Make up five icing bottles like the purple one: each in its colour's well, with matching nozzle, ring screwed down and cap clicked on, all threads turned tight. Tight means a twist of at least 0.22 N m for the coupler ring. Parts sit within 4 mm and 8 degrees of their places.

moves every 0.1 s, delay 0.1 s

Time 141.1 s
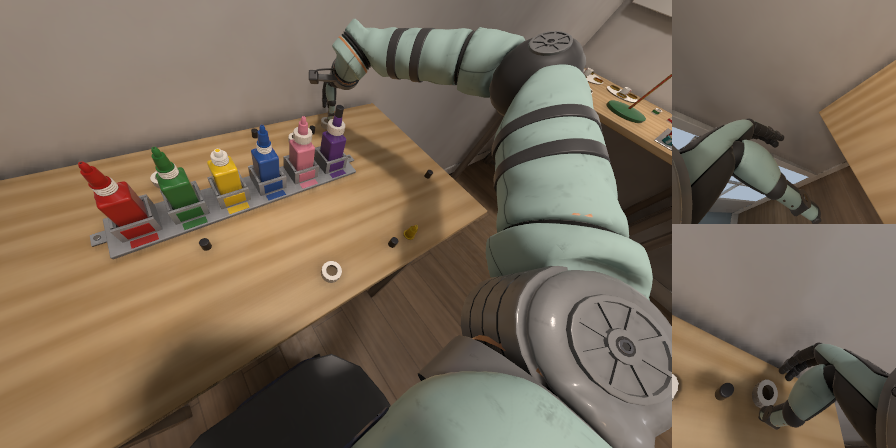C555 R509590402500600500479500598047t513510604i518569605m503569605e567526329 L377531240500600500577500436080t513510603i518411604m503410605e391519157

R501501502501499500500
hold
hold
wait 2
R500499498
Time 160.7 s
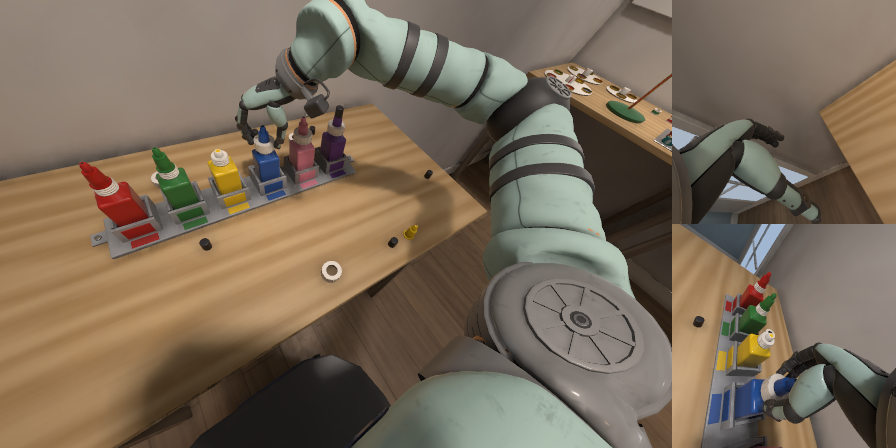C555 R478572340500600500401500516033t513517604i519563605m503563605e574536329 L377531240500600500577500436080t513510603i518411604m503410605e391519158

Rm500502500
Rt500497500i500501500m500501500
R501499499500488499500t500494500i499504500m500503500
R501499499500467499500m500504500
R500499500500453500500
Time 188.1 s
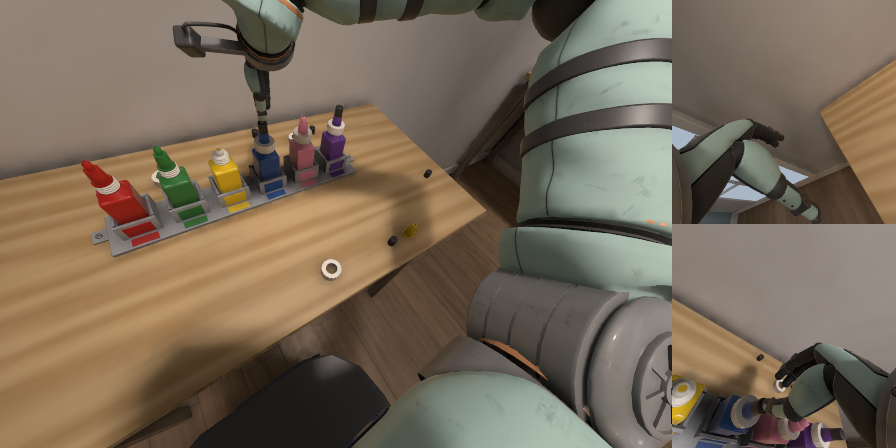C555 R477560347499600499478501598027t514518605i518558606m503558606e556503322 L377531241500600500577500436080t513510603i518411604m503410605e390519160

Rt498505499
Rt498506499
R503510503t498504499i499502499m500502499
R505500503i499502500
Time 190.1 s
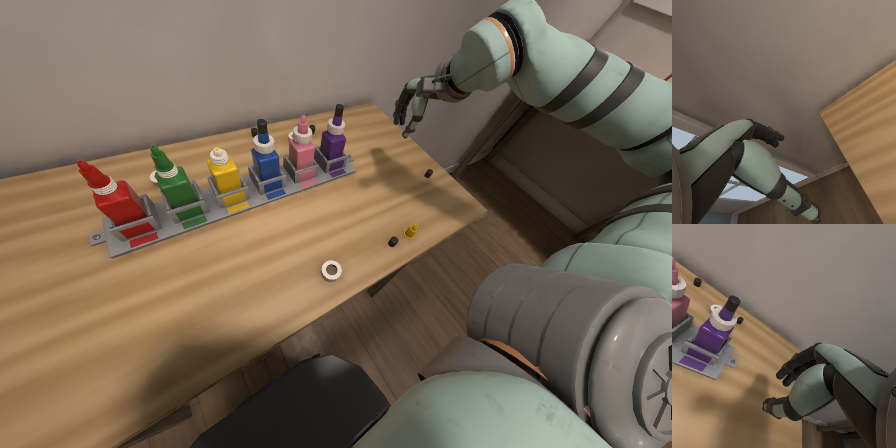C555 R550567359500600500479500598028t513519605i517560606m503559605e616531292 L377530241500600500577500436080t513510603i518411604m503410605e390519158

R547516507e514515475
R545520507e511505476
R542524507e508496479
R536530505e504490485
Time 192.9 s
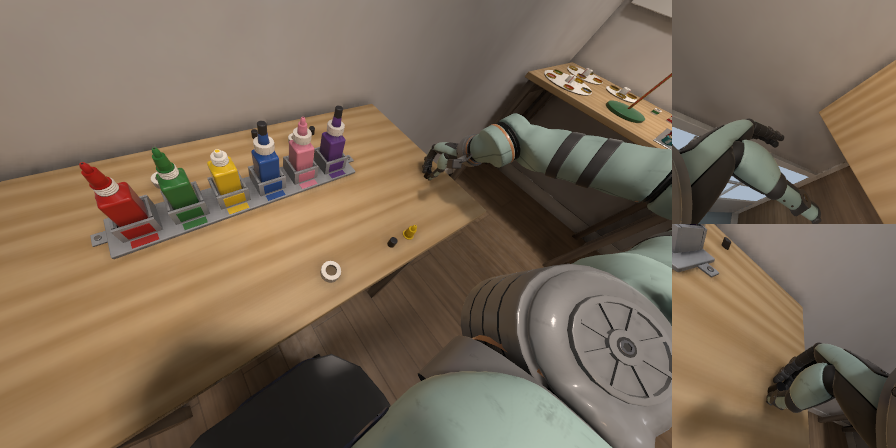C555 R578598364500600500478500598011t513527606i517551606m503550606e620528282 L376531241500600500577500436080t513510603i518411604m503410605e390519158

Rt500507498i500495498m500500499
Rt500508498
Ri500496499
R500496499m500498499
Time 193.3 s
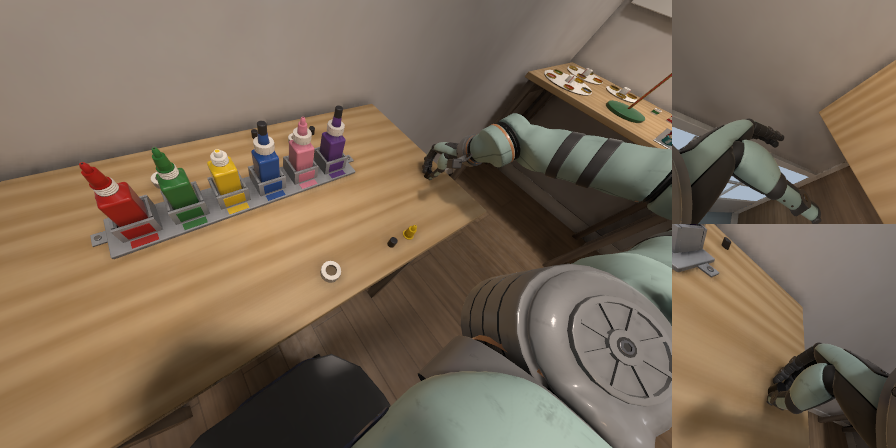C555 R578598364500600500478500598010t512528605i518550606m503551605e620528282 L376531241500600500577500436080t513510603i518411604m503410605e390519158

R497486499
R492475498
R481467496
R471462494
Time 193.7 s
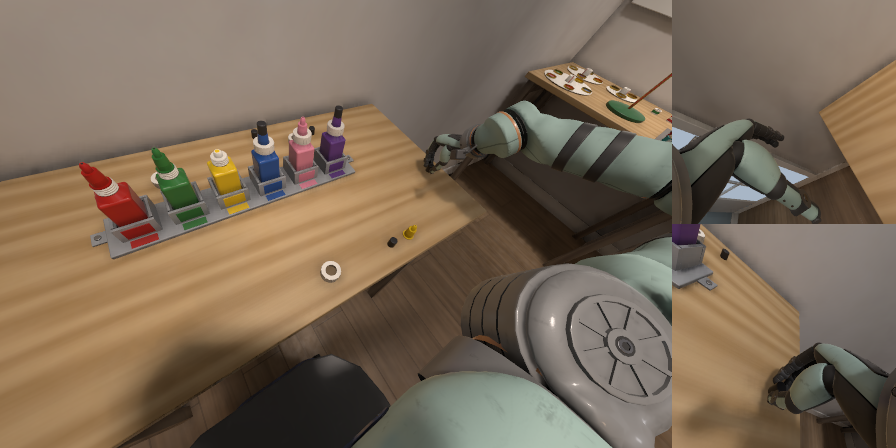C555 R573589363500600500478500598010t512528605i518551606m503551605e620527281 L376531241500600500577500436080t513510603i518411604m503410605e390519158

R462464493e494498513
R457468493e491498520
R454471493e488496525
R454473492t502506499
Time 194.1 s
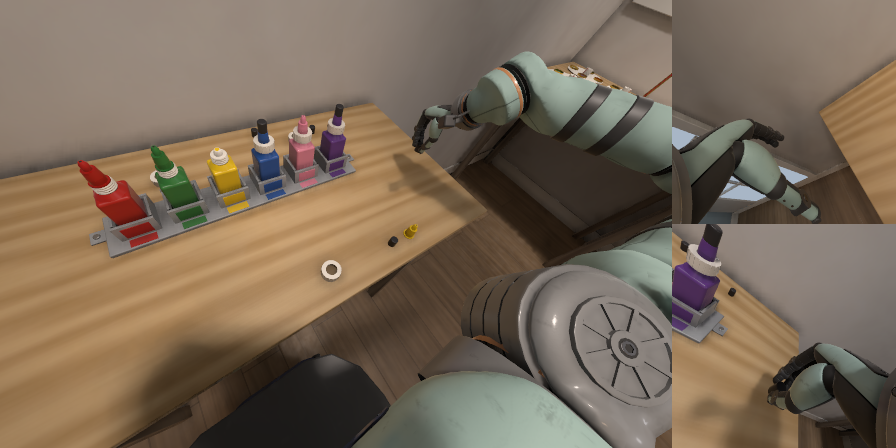C555 R558575360500600500478500598010t512528605i518551606m503551605e618526285 L377530241500600500577500436080t513510603i518411604m503410605e390519158

R453475492
R453476492
R452475492
R452476492
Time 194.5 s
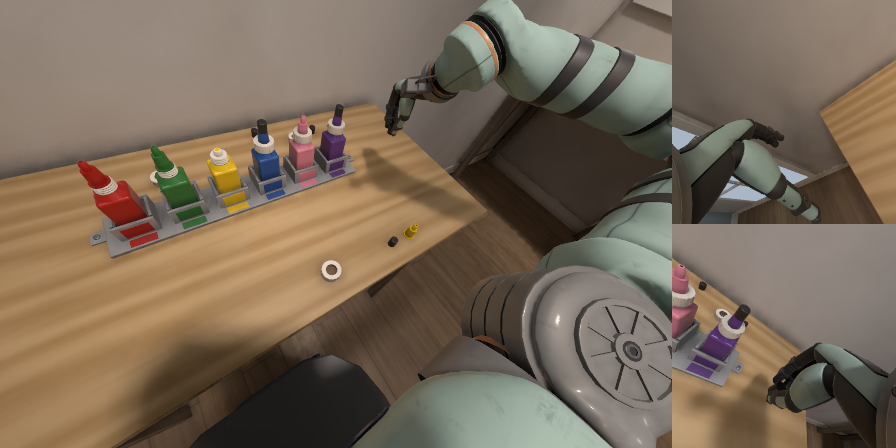C555 R534563357500600500478500598010t513528605i518551606m503551605e607521301 L377530241499600500577500436080t513510603i518411604m503410605e390519158

R453476492
R453476492500501501500e462487530
R452478492e458484527
R452482492e456485524
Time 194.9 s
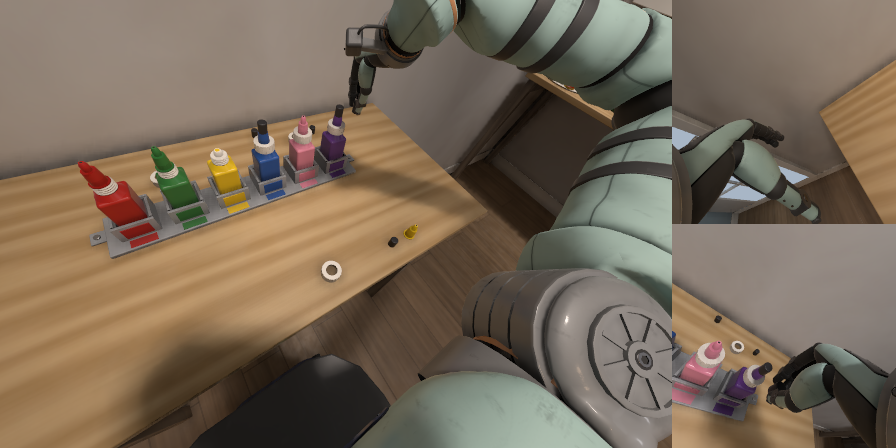C555 R513554354500600500479500598010t513528605i518551606m503551605e591516314 L377531241499600500577500436080t513510603i518411604m503410605e391519158

R454492492e458489520
R461502493
R475510496
R489514498
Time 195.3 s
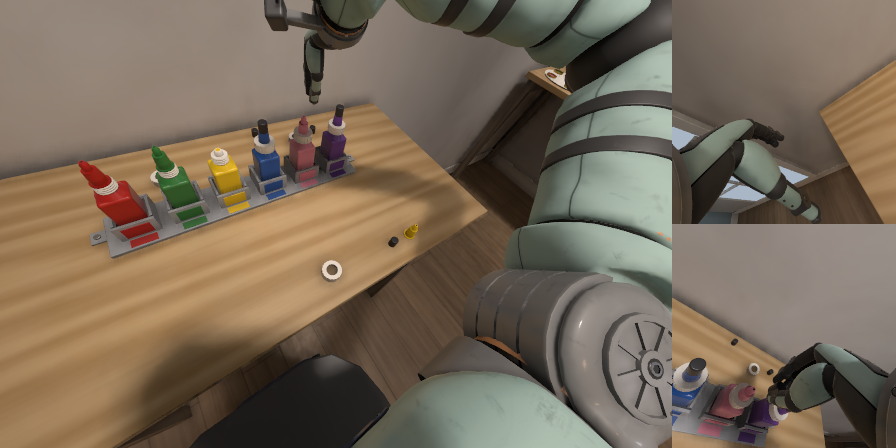C555 R496554351500600500479500598010t513528605i518551606m503551605e576513321 L377531240500600500577500436080t513510603i518411604m503410605e391519158

R498509498
R501502499
hold
hold
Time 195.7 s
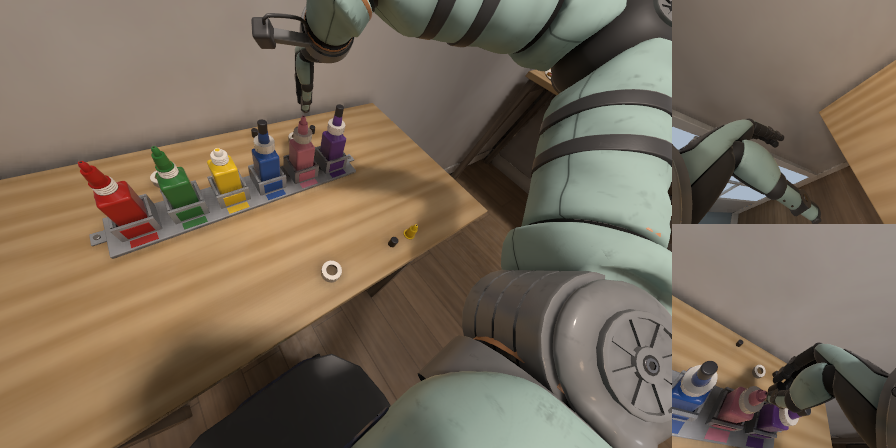C555 R495557351500600500479500598010t513528605i518551606m503551605e575514322 L377530240500600500577500436080t513510603i518411604m503410605e391519158

hold
hold
hold
R502499499
hold
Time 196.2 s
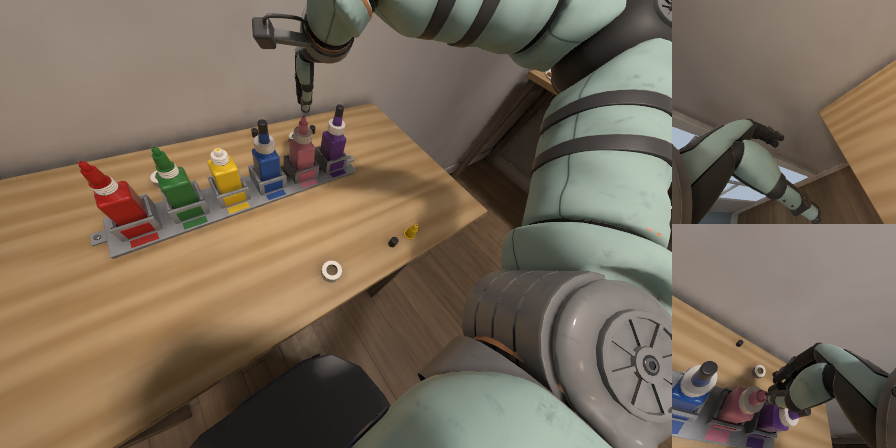C555 R495557351500600500479500598010t513528605i518551606m503551605e575514322 L377530240500600500577500436080t513510603i518411604m503410605e391519158

hold
R500502499
R499507499500499500500
R499509499
R500508500
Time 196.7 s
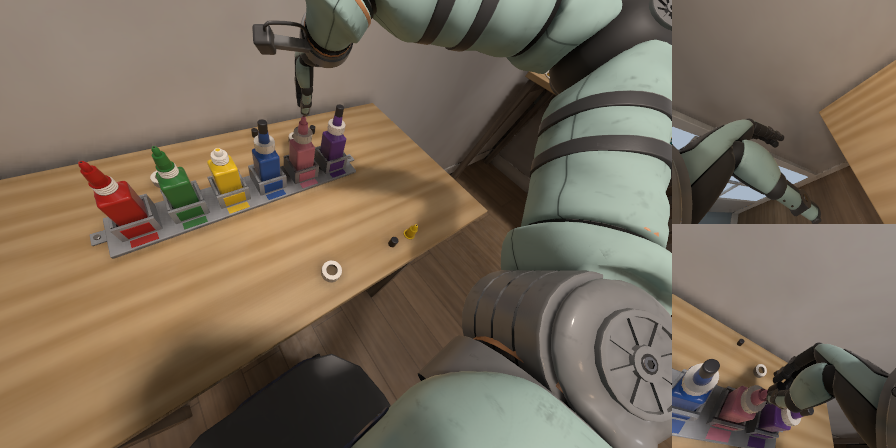C555 R494560351500600500478500598010t513528605i518551606m503551605e575515323 L377530240500600500577500436080t513510603i518411604m503410605e391519158

R501508500
R501507499
R501504499
hold
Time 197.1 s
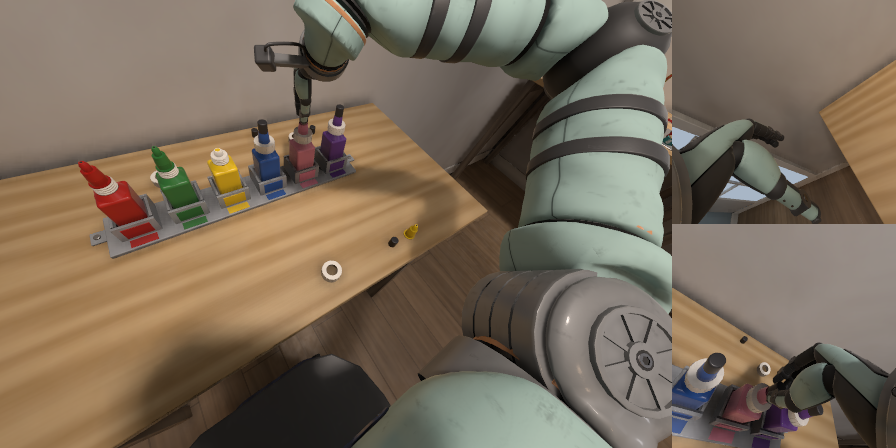C555 R494563351500600500478500598010t513528605i518551606m503550605e575516323 L377530240500600500577500436080t513510603i518411604m503410605e391519158

hold
Rt500505499m501499500
Rt500502500i500499500m500499500
Rt500499500i500501500m500501500
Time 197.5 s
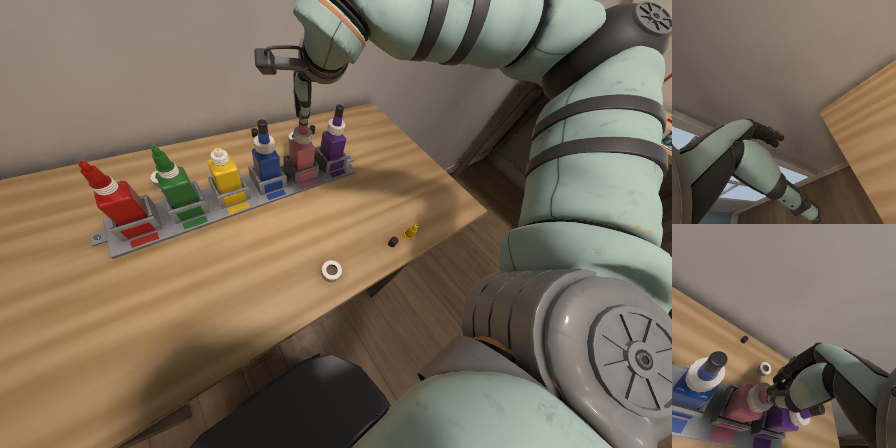C555 R494563351500600500478500598010t513528605i518551606m503551605e575516323 L377530240500600500577500436080t513510603i518411604m503410605e391519158

Rt500499500i500502500
Rt500498500i500502500m500502500
Rt500498500i500503500m500503500
Rt500495500i500505500m500505500
Rt500497499i500503499m500503500
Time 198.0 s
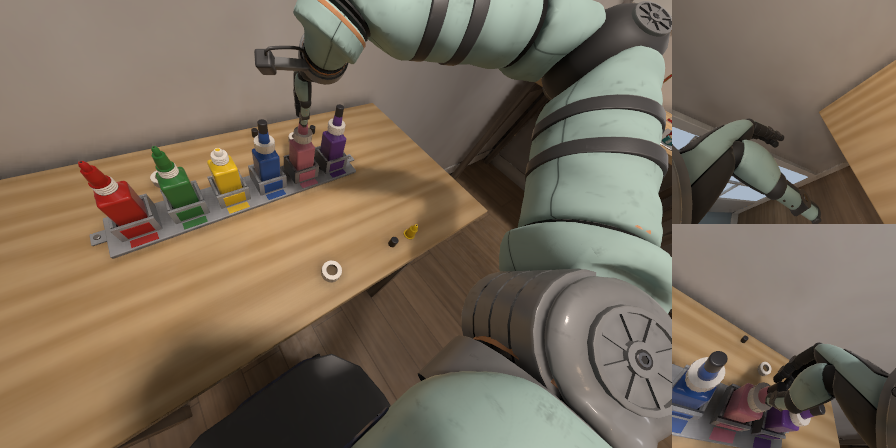C555 R494564351500600500478500598016t513525606i518554606m503553605e575516323 L377530240500600500577500436080t513510603i518411604m503410605e391519158

Ri500501499m500501500
Rt500500499
R501498499t500499500i500501500m500501500
R501494499t500498500i500502500m500502500
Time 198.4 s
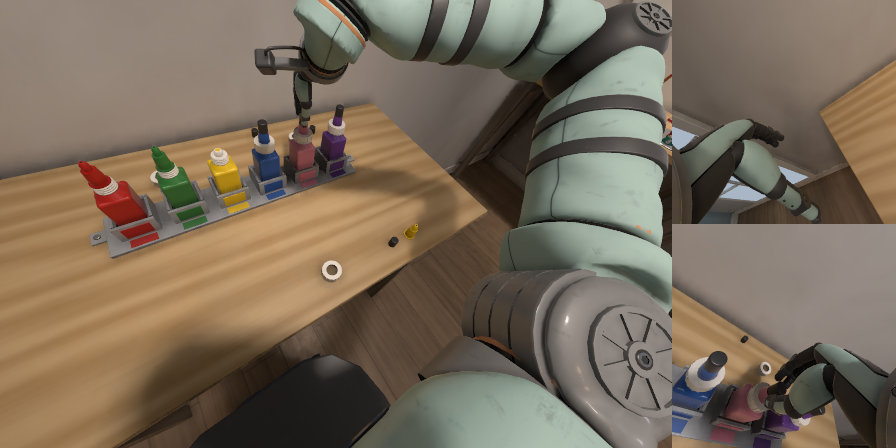C555 R494564351500600500478500598020t513523605i518556605m503555605e575516323 L377530240500600500577500436080t513510603i518411604m503410605e391519158

R501489499
R501486500
R500486501500500499500
R500490505
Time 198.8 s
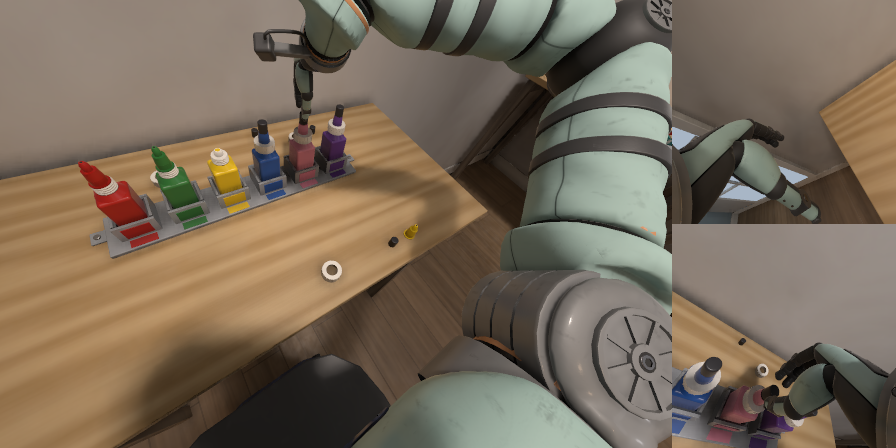C555 R494559351500600500478500598024t513521605i518557605m503557605e575514323 L377530240500600500577500436080t513510603i518411604m503410605e391519158

R500494508
R500498509
R500501508
R500501505
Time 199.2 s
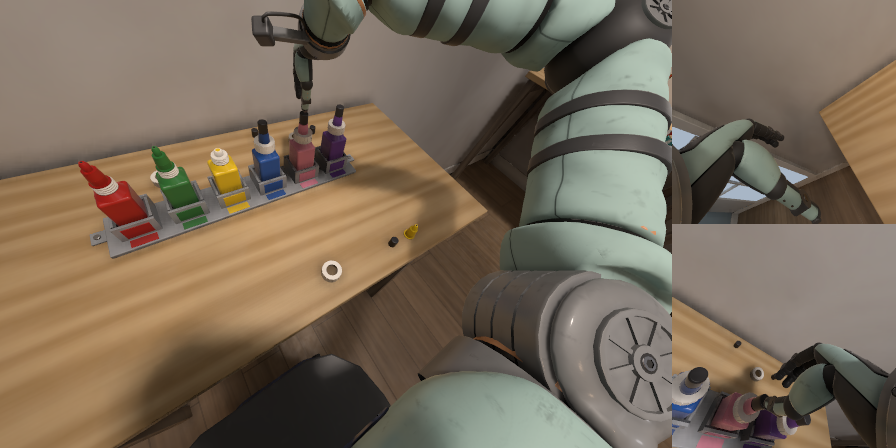C555 R494558355501600500478500598024t513521605i518557605m503557605e574514323 L377530240500600500577500436080t513510603i518411604m503410605e391519158

hold
hold
hold
R501501498500500501500
R501504498
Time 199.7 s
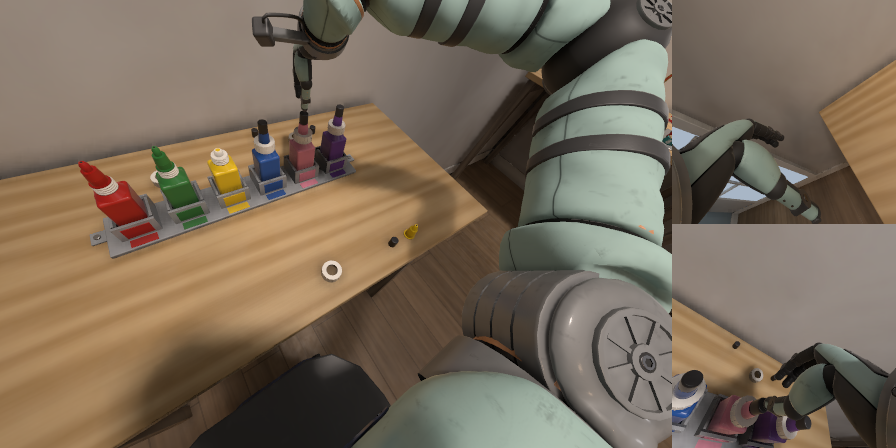C555 R494558356501600500478500598024t513521605i518557605m503557605e574515323 L377530240500600500577500436080t513510603i518411604m503410605e391519158

R502505500
R503504502
R503507503
R502509504
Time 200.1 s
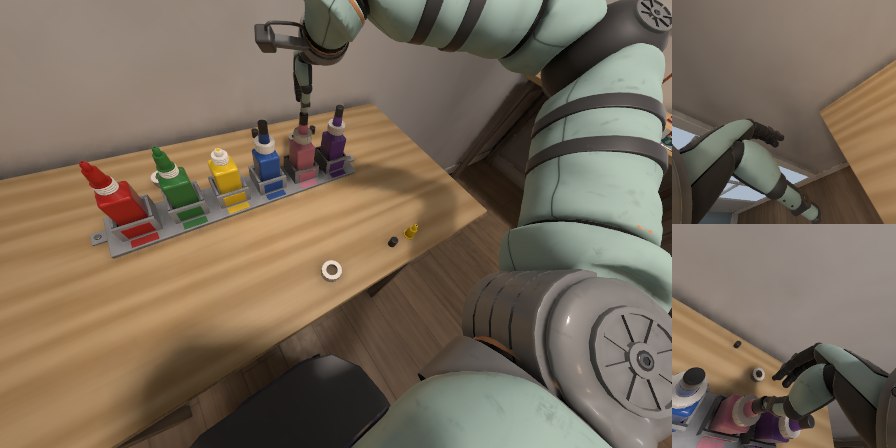C555 R494560356500600500478500598025t514520605i518557605m503557605e574516324 L377531241500600500577500436080t513510603i518411604m503410605e391519158

R501510505t498502499
R501512505
R502512504501500500500t498504499
Rt498506500
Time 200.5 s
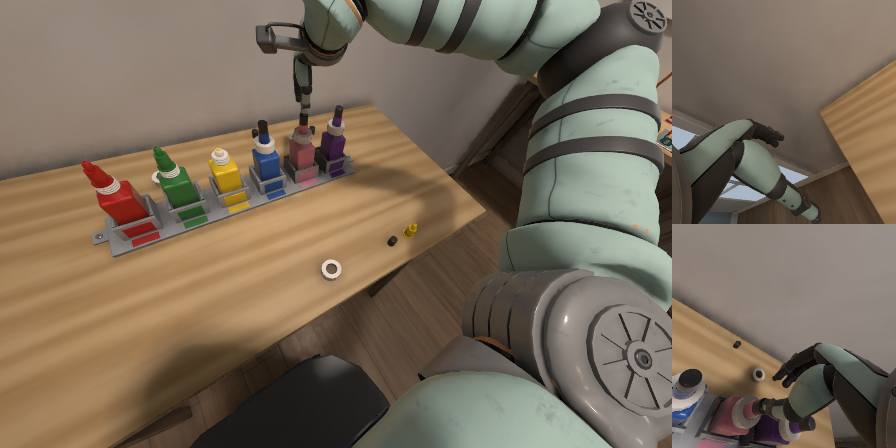C555 R493561358499600499478501597028t513517604i518557605m503557605e574517325 L376531241500600500577500436080t513510603i518411604m503410605e390519160

Rt498506500
Rt498507500
hold
Rt499507500
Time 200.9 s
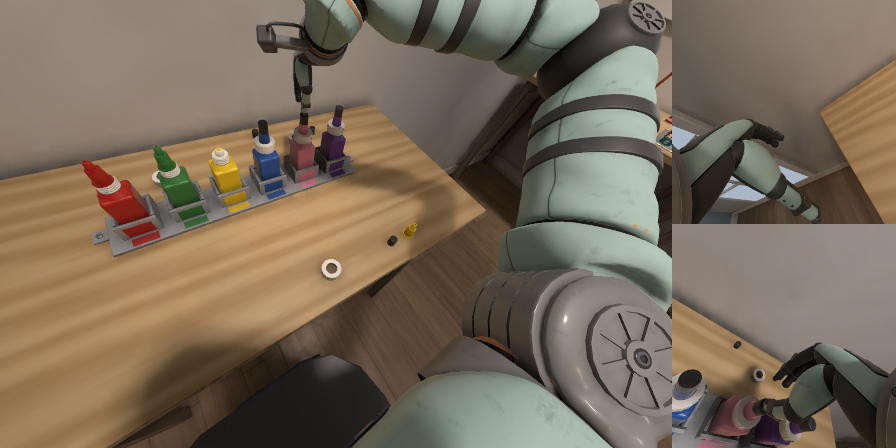C555 R493561358499600499478501597026t513518604i518557605m503557605e574517325 L376531241500600500577500436080t513510603i518411604m503410605e390519160

R503511503t499508500
R503506503
R502500503503500499500t498508500
R502496502
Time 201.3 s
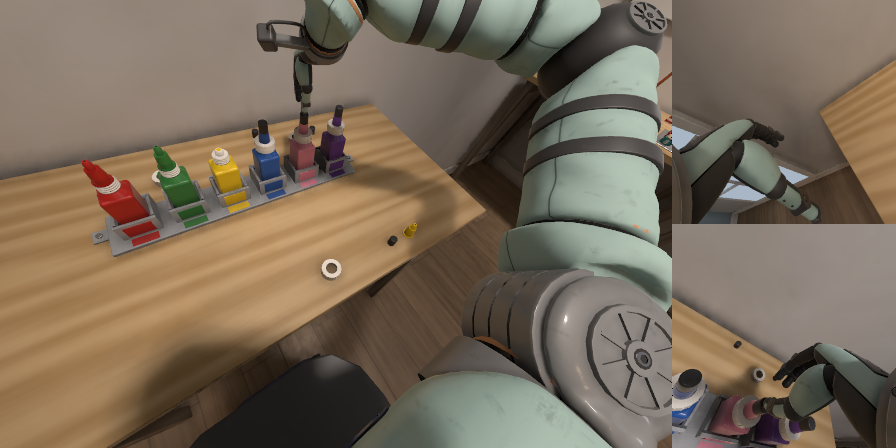C555 R494560358500600499478501598025t513520605i518557605m503557605e574516325 L377531241500600500577500436080t513510603i518411604m503410605e390519160

R502493500
R502493498
Rt501497500
Rt501495500
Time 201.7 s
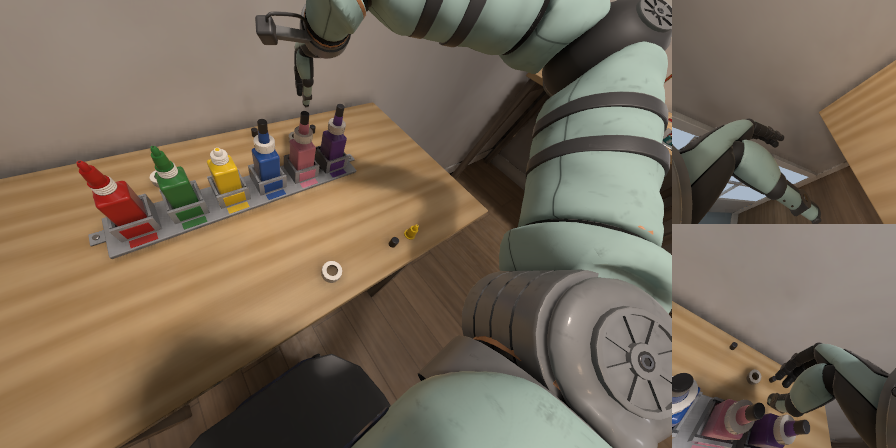C555 R494558357500600501478499598018t511527604i518557605m503557605e574515323 L377530240500600500577500436080t513510603i518411604m503410605e391519158

hold
Rt501497500
hold
R501499500
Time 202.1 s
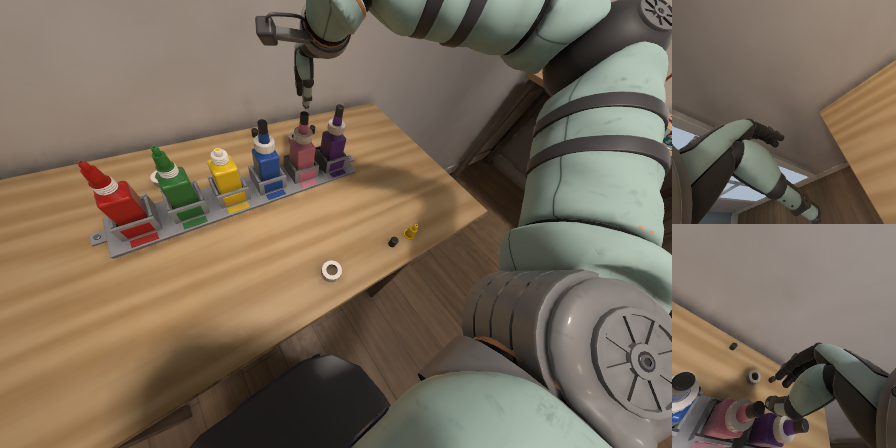C555 R494558357500600501478499598023t512522604i518557605m503557605e574515323 L377530240500600500577500436080t513510603i518411604m503410605e391519158

hold
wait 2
B500503500
B500512500
B500525500
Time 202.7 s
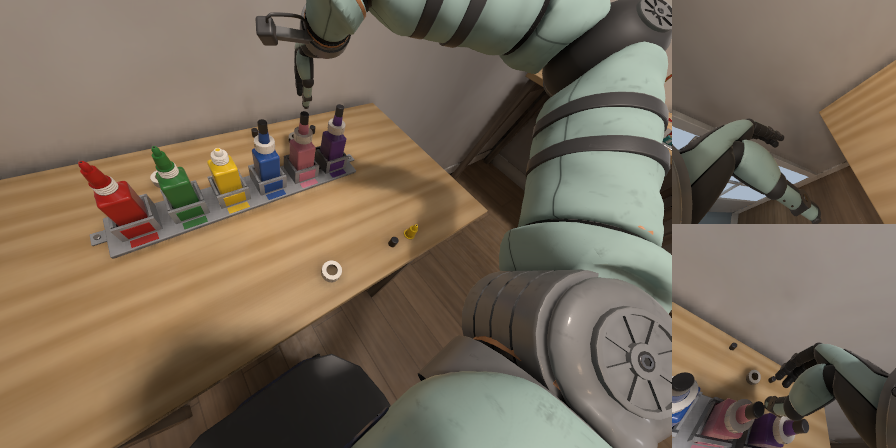C555 R494558357500600501478499598023t513521604i518557605m503557605e574515323 L377530240499600500577500436080t513510603i518411604m503410605e390519158

B499538500
B499548500
L496501496501500499500 B499555500
R499499499 B499560500
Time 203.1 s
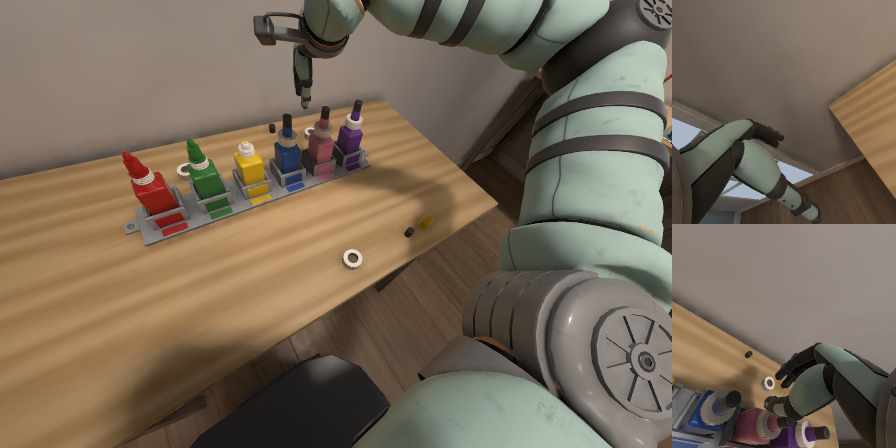C555 R494558357500600501478499597023t513521604i518557605m503557605e571515321 L376530240500600500577500436080t513510603i518411604m503410605e388519155

B499562500
B500560500
B500555500
R502499500 B499548500
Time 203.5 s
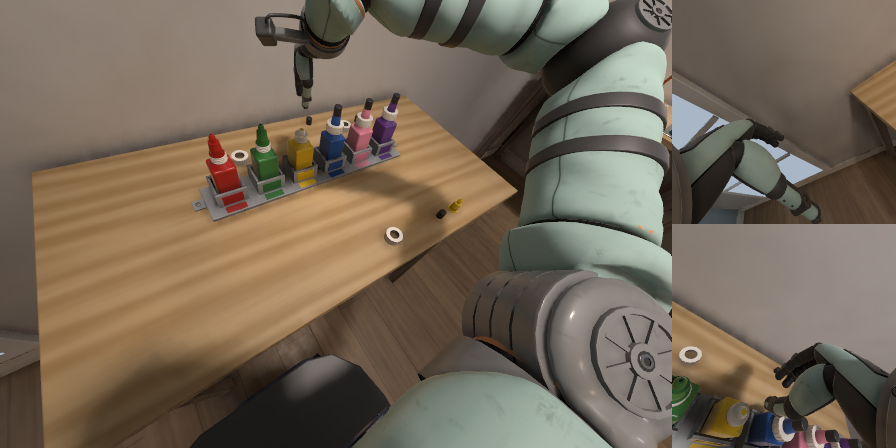C555 R494558358500600501478499597023t513521604i518557605m503557605e572515322 L377531241500600500577500436080t513510603i518411604m503410605e389519157

B499538500
B499527500
B500514500
hold
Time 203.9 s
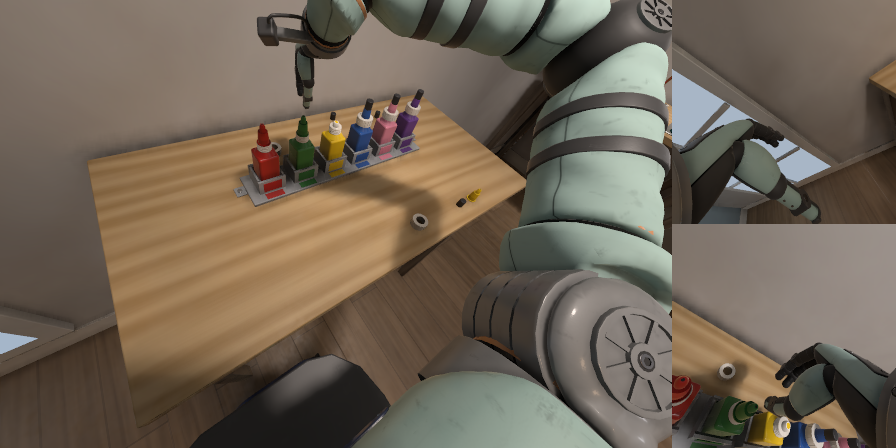C555 R495558358500600501478499598023t513521604i518557605m503557605e576515324 L377531241500600501577500436080t513510603i518411604m503410605e392519159

hold
hold
hold
hold
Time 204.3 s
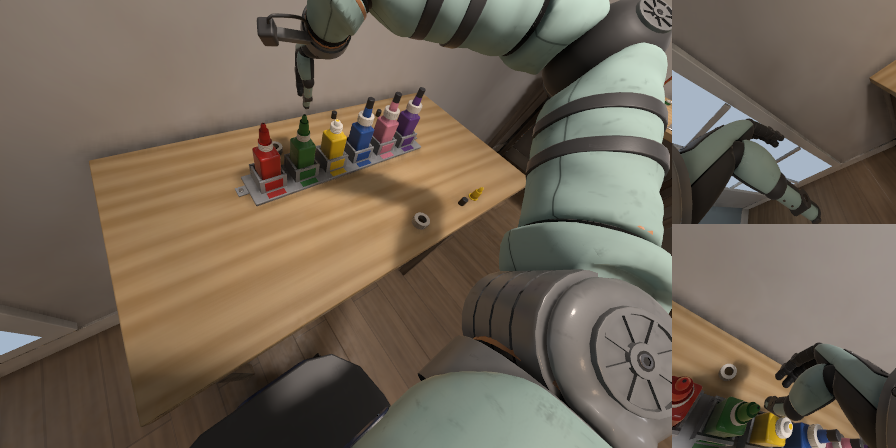C555 R494558357500600501478499598023t513521604i518557605m503557605e574515323 L377530240500600500577500436080t513510603i518411604m503410605e390519157

hold
hold
L502498500
hold
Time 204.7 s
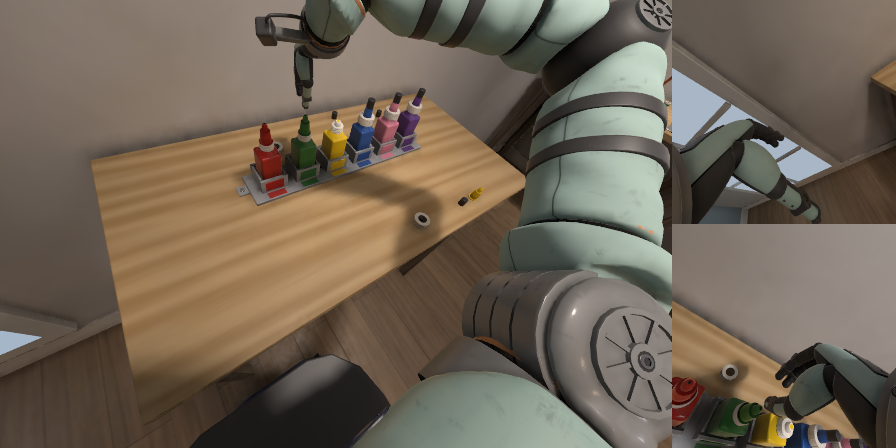C555 R494558357500600501478499597023t513521604i518557605m503557605e574515323 L377531241500600500577500436080t513510603i518411604m503410605e391519158

Rm500501500
R508498498500502500500t500496500i500504500m500504500
R520498498499506500500
R534501498499510500500
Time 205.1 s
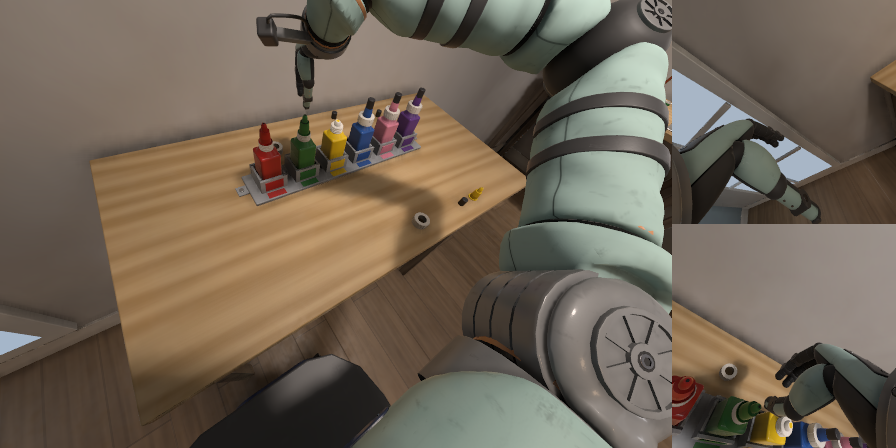C555 R497558357500600501480499598027t513520604i518559605m503559605e577515322 L377530240500600500577500436080t513510603i518411604m503410605e391519158

R547506497499514500500
R552509496499516500500
R553510496500516500500
R553511496500516500500
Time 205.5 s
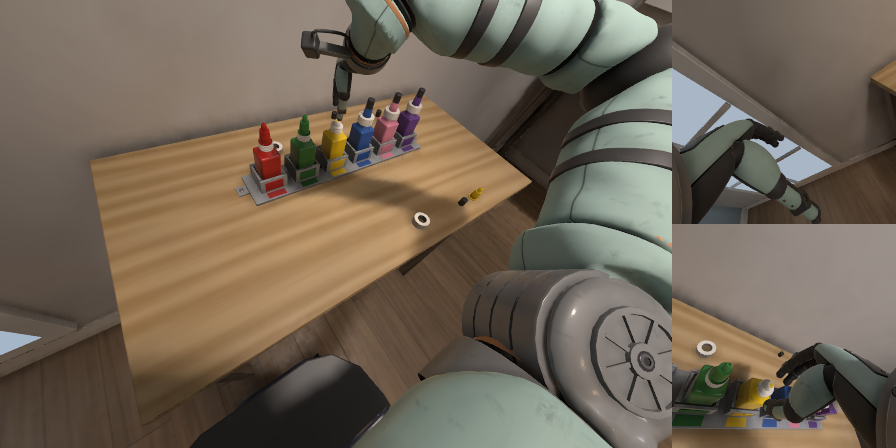C555 R513561356500600500498500600031t512518604i518561605m503561605e588517317 L377530240500600500577500436080t513510603i518411604m503410605e391519158

R553512496500517499500
R553512496500517499500
R554512496499516499500
R554512496499516500500
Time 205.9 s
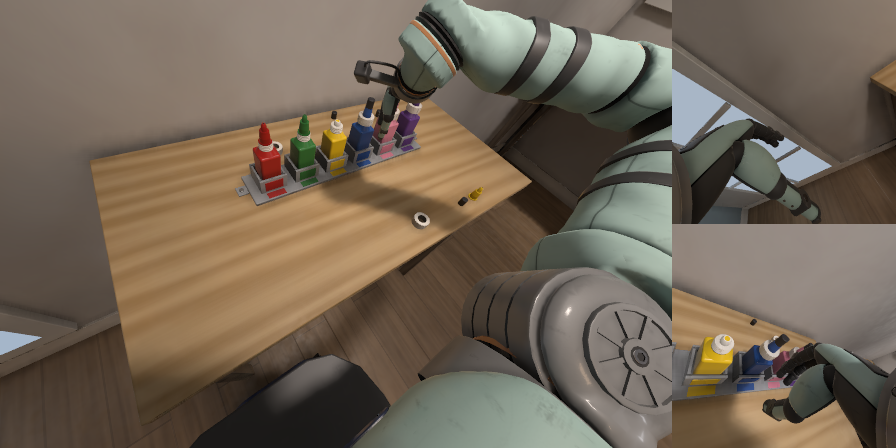C555 R540567355499600500526500597031t512518604i518561605m503561605e606521303 L377530241500600500577500436080t513510603i518411604m503410605e391519158

R553512496500516500500
R552512496500516499500
R552512496500517499500e517508474
R552512496500517499500
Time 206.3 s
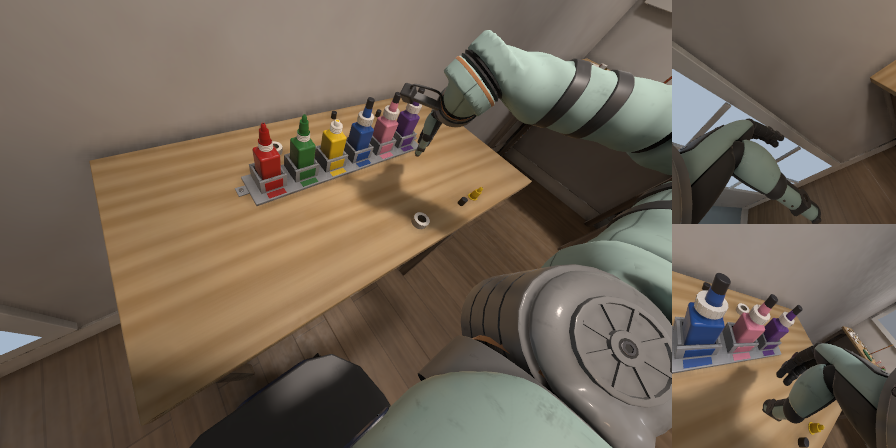C555 R563573353499600500549500587031t512518604i518561605m503561605e616525289 L377530241500600500577500436080t513510603i518411604m503410605e390519158

R552511496500516500500
R553512496500516500500
R552512495500516499500
R551513496500516499500e503494483
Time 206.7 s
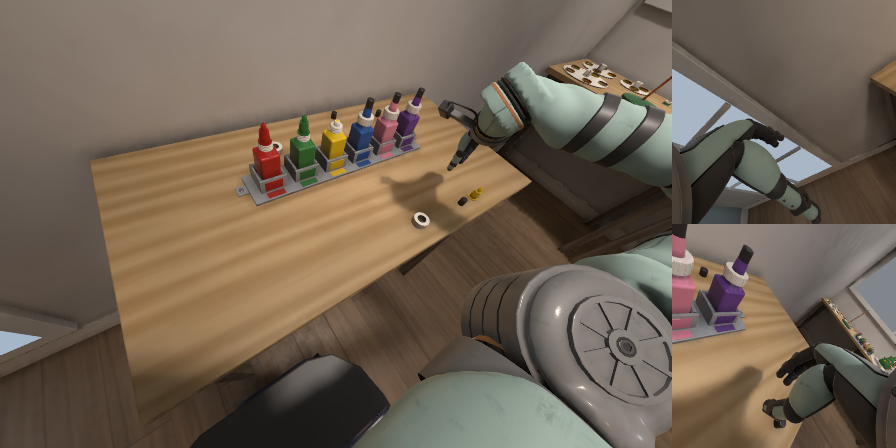C555 R586579352499600500569501572031t512518604i518561605m503561605e621526277 L377530241500600500577500436080t513510603i518411604m503410605e390519158

R549513496500515499500e501490487
R540512497500512499500e499490492
R528511497500509500500e498493498
R516508498500505500500
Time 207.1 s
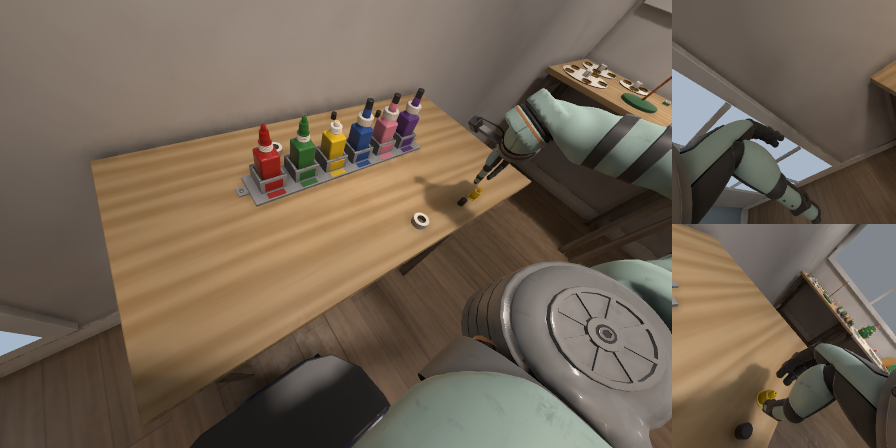C555 R605585350500600500582500557031t512518604i518561605m503561605e621522273 L377530241500600500577500436080t513510603i518411604m503410605e390519158

R506502499
hold
hold
hold
hold
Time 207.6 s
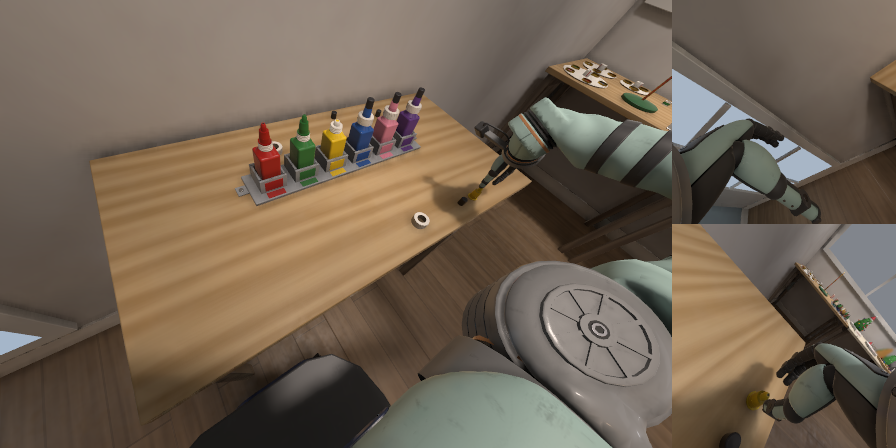C555 R608587350500600500584500554031t512518604i518561605m503561605e621522272 L377530241500600500577500436080t513510603i518411604m503410605e390519158

hold
R499497499
hold
hold
R500500499
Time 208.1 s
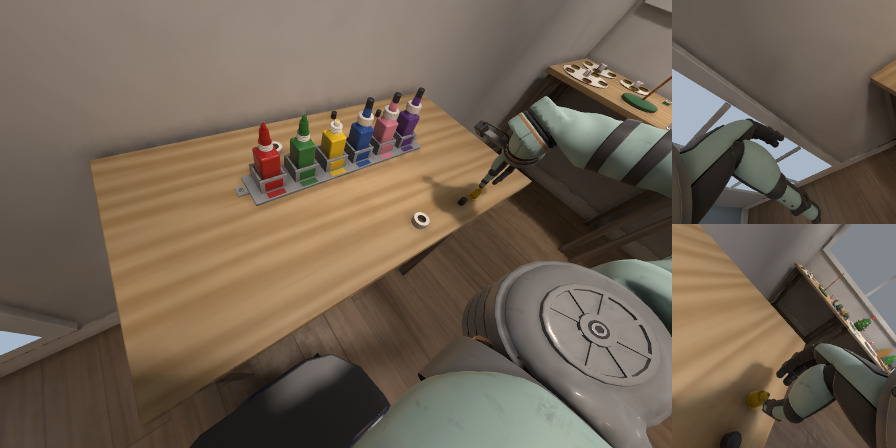C555 R608587350500600500584500554031t512518604i518561605m503561605e621522272 L377530241500600500577500436080t513510603i518411604m503410605e390519158

R500506499500501500500
R500511500
R500514500
R500516499t500503500i500497500m500497500
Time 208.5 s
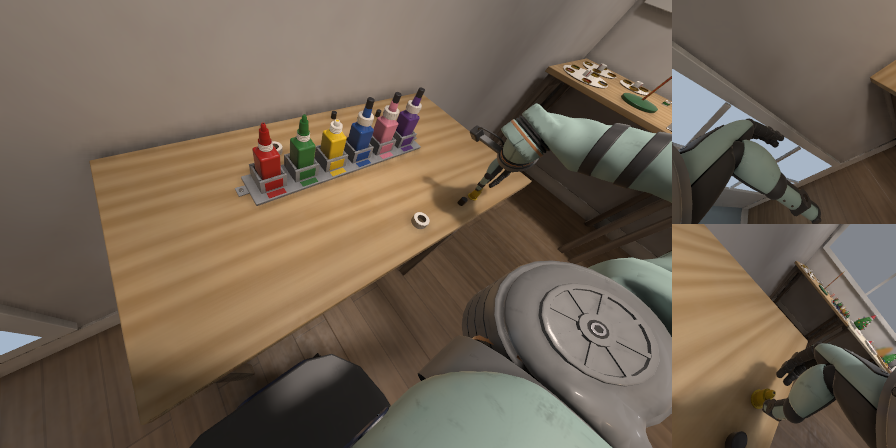C555 R607592350500600500584500554031t513518604i518561605m503561605e620522274 L377530241500600500577500436080t513510603i518411604m503410605e390519158

R501514499t500509500i500492500m500492500
R501510499t500512500i500488500m500488500
R500504499t500502500i500499500m500499500
Rt501505499i499497499m501498499
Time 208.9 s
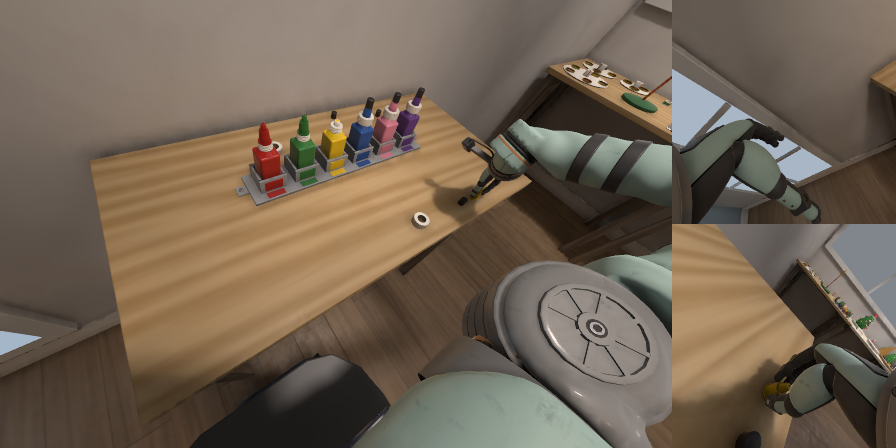C555 R608597350500600500584500554014t513526605i518553606m503553606e620522276 L377530241500600500577500436080t513510603i518411604m503410605e390519158

Rt501505498i499497499m501499499
Ri500496499
Rt500504499
hold
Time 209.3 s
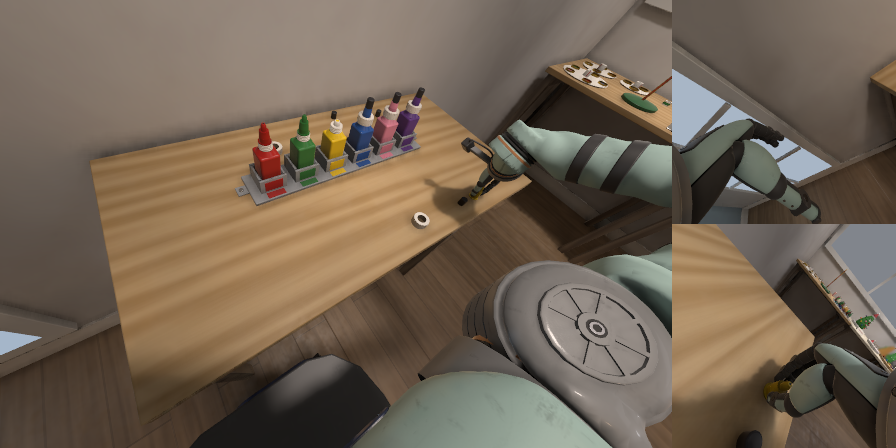C555 R608597350500600500584500554013t513527604i518553605m504553605e620522276 L377530241500600500577500436080t513510603i518411604m503410605e390519158

hold
R497488499501499499500e501502497
R492475500501497499500
R480468502500492500500
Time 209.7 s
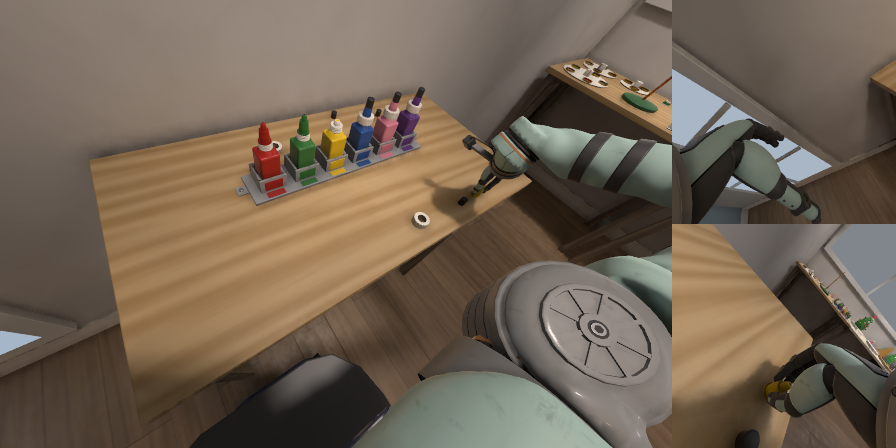C555 R607593350501600500584499555013t513527604i518552605m504553605e620522275 L377530241500600500577500436080t513510603i518411604m503410605e390519158

R468466503500488500500
R460468504500486500500
R455473505500484500500e497501514
R453477505500482500500e496503519
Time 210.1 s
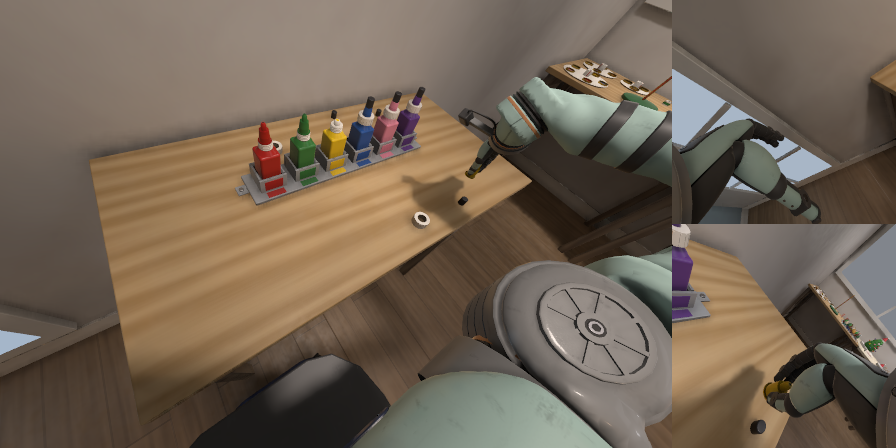C555 R592579352501600500572499569013t513527604i518552605m504553605e619521276 L377530241500600500577500436080t513510603i518411604m503410605e390519158

R453480505500482500500
R452481505500482501500
R451482505500482501500
R451482505500482500500
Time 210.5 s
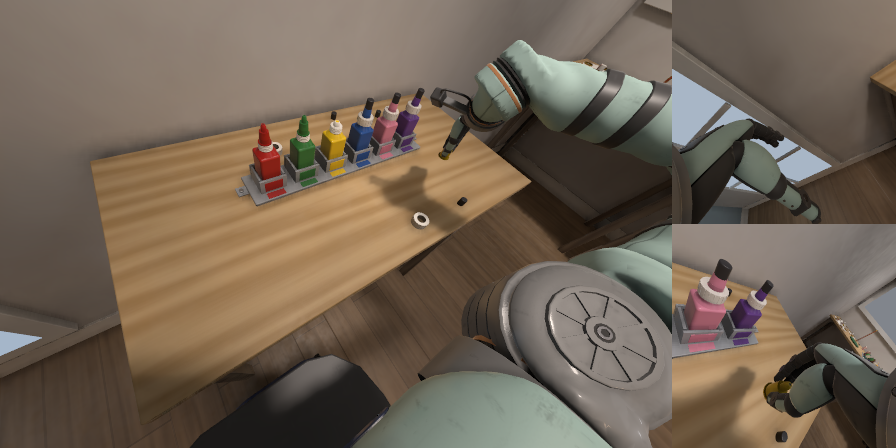C555 R570571355501600500550499587013t513527604i518552605m504553605e617521285 L376531241500600500577500436080t513510603i518411604m503410605e390519158

R451482506500482500500
R451481505500482501500
R451481505500482501500
R452482505500482501500
